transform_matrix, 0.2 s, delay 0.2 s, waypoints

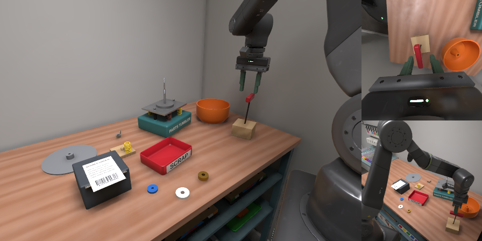R 372 -412 200, 0 0 -100, 100 -3 0, 44. Base. Camera 183 348 402, 50 -76 -42, -83 -56 0
matrix: 0.033 0.999 -0.002 0.372 0.999 -0.033 -0.003 -0.412 -0.003 -0.002 -1.000 0.200; gripper: 0.044
base: 0.000 0.000 0.000

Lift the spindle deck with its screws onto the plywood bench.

matrix: 0.537 0.843 -0.003 0.442 0.843 -0.537 -0.001 -0.385 -0.003 -0.002 -1.000 0.234
